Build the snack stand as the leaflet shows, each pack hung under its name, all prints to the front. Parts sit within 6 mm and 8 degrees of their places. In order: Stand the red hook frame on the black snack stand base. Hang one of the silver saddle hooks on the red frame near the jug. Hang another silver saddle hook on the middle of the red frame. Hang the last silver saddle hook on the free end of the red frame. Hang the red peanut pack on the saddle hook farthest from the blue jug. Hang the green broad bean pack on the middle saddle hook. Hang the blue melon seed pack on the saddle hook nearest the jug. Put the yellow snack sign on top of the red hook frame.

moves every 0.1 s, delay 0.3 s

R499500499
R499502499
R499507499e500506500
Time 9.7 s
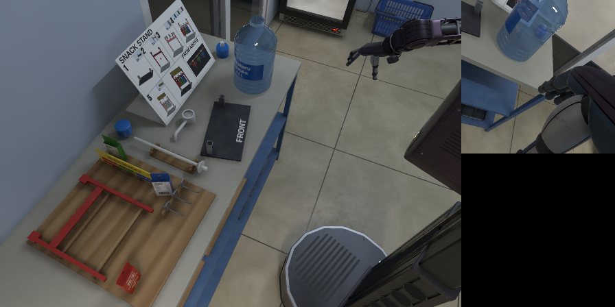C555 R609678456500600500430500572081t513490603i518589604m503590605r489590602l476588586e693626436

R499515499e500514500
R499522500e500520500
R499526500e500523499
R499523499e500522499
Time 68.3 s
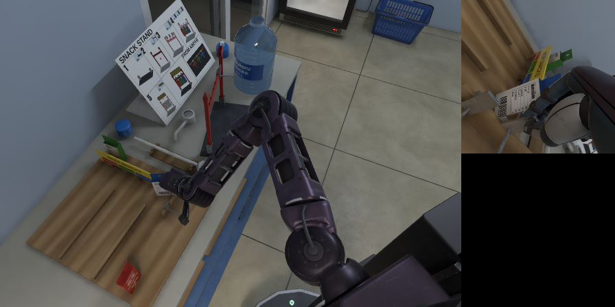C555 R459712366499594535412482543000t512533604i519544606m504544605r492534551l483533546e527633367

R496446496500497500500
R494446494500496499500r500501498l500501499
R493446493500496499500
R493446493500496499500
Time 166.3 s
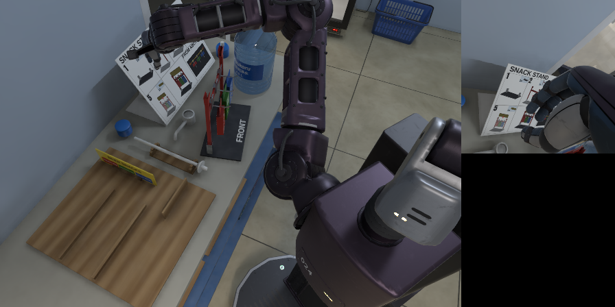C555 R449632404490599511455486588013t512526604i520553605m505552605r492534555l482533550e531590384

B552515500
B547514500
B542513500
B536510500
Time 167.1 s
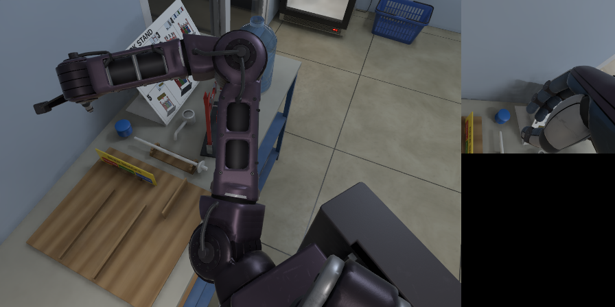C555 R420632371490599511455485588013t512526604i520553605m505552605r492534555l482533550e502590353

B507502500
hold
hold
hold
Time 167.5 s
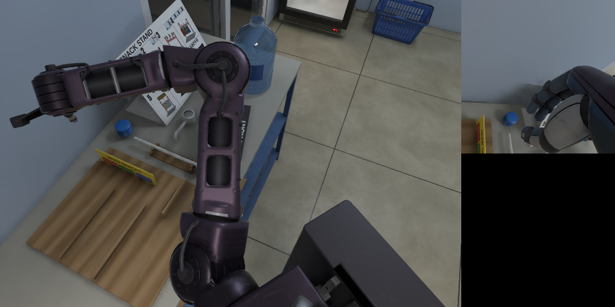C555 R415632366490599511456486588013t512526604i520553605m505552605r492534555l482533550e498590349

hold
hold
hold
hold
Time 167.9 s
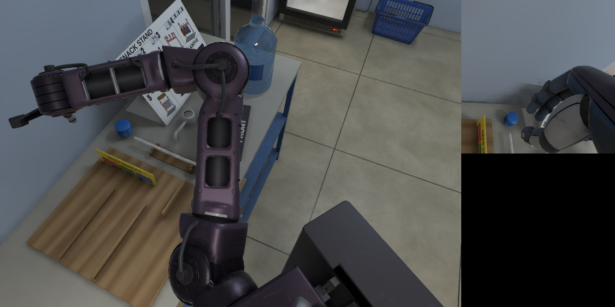C555 R415632366490599511456486588013t512526604i520552605m505552605r492534555l482533550e498590349

R500502499500501500500t500498500i500502500m500502500
R500512503499504500500t500493500i500507500m500507500e494493496
R499524508499509500500m500507500e489493496
R499537513498514499500e482501502
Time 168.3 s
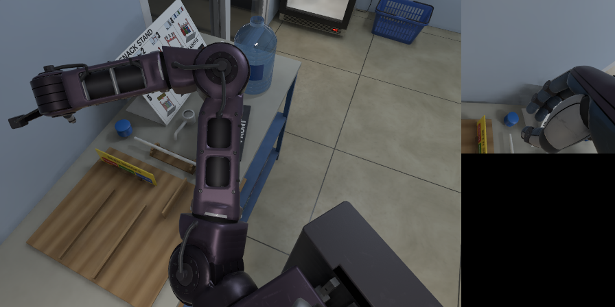C555 R415632366490599511456486588014t512526604i520553605m505552605r492534555l482533550e498590349

R499546516497517499500e475505504
R499550519497518499500e470505503
R500552519498519499500e467510504
R500551518498519499500e464512502
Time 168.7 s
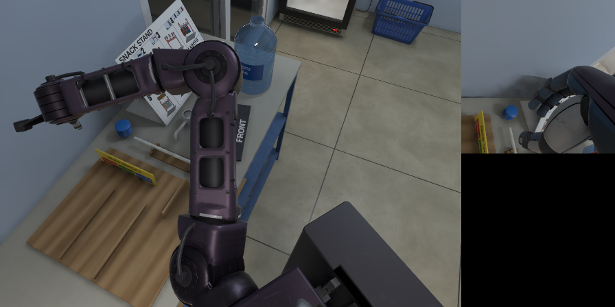C555 R415646371493599509472489595027t512520604i520559605m505559605r492534555l482533550e491589349

R500552519497520499500e463518503
R500551519497520499500
R500551519498519500500
R500552519498519500500
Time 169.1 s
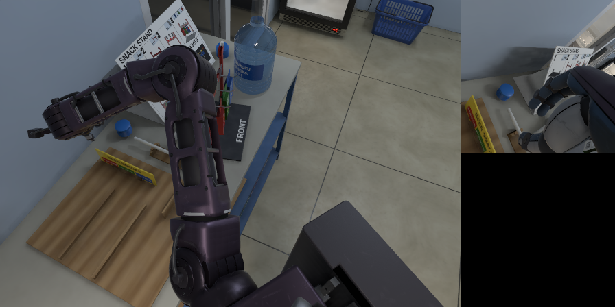C555 R414665379496600507495493600027t512520604i520559605m505559605r492534555l482533550e477594349

R500552519498519499500
R500550517497518499500
R500548516498516499500
R500542511499512500500
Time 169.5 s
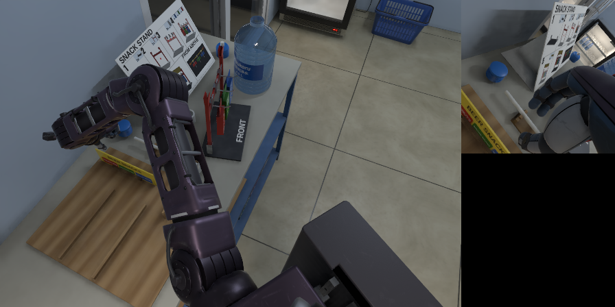C555 R414687387498600503523497597027t512520604i520559605m505559605r492534555l482533550e465609352

R500537507499508500500
R500528502
R500519500
R500509499
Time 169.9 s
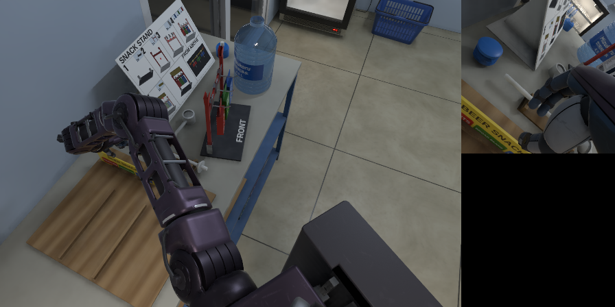C555 R414708394500600500544500590027t512520604i520559605m505559605r492534555l482533550e456624351

hold
hold
hold
hold
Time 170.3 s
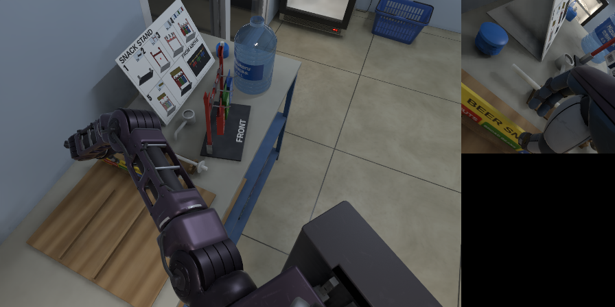C555 R414714394500600500544500590027t512520604i520559605m505559605r492534555l482533550e453628350

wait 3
R500502498
R501505498
R501509499
R500512499
R500513498
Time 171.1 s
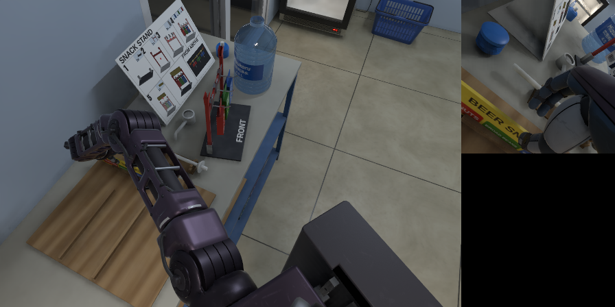C555 R414715394500600500544500590027t512520604i520559605m505559605r492534555l482533550e453628350

R500512498
R501510499
R501507499
hold
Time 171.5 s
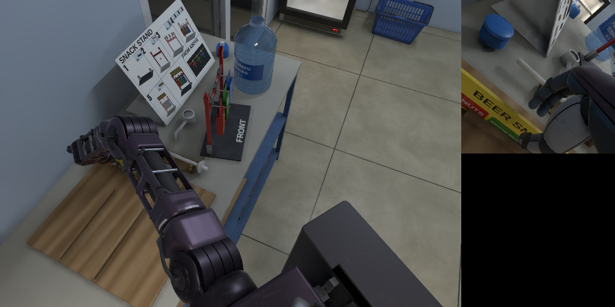C555 R414720394500600500544500590027t512520604i520559605m505559605r492534555l482533550e451632349

hold
hold
Rt500504500i500496500m500495500
R500500499
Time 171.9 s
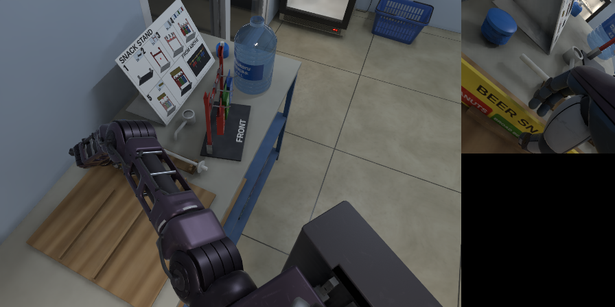C555 R414722394500600500544500590027t512520604i520559605m505559605r492534555l482533550e451634348

Ri500496500m500495500
Rt500503500i500496500m500495500
Rt500503500i500496500m500495500
Ri500496501m500495500
Rt500503500i500496500m500494499
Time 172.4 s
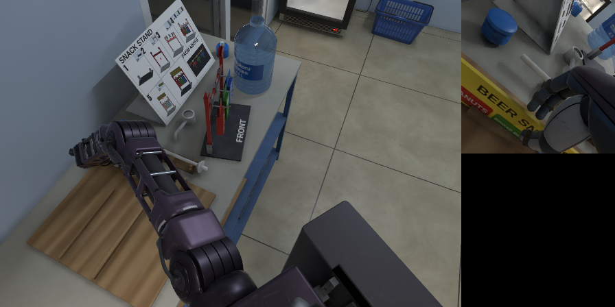C555 R414722394500600500544500590018t512523604i520555605m505554605r492534555l482533550e451634348

Rt500503500i500495500m500495500
Rt500503501i500494500m500495500
Rt500503500i500495500m500495500
Rt500504500i500494500
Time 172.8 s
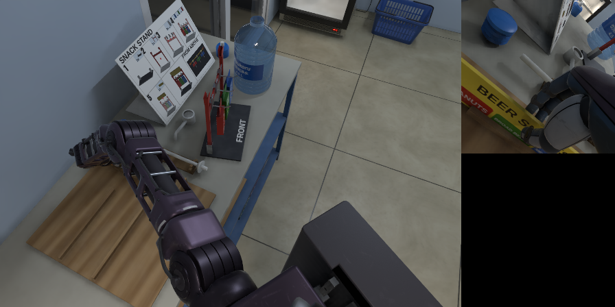C555 R414722394500600500544500590008t512527604i520549605m505546605r492534555l482533550e451634348

Rt500506500
Rt500504499i499498499
Rt501509497i498496498m499495498r500500499l500500499
R501497498t502514495i498494497m499493496r500500497l501500498
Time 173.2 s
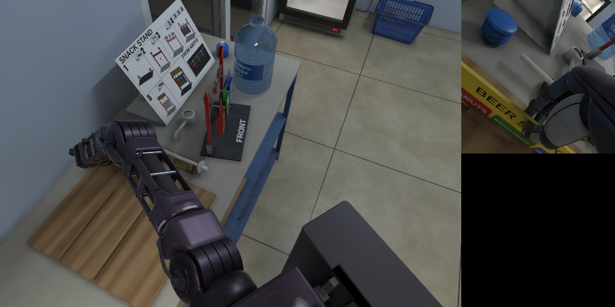C555 R414722394500600500544500590002t512529605i520544606m506544606r492534555l482533550e451634348

R501493498t502514494m499492495
R500487499t502515494i499493497m499491495l501500498
R500481499r500500498l500500498
R501472498r500500498
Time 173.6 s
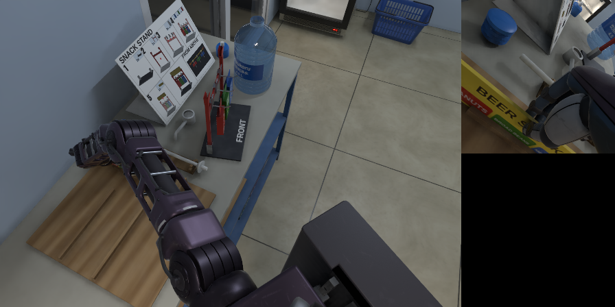C555 R414721394500600500544500590000t513531604i520543605m505543605r492534553l483533548e451633348

R501461498t501515495r499500498l500500498
R500453499
R500449499m501492496r500500498l500501498
R499447497500497500500
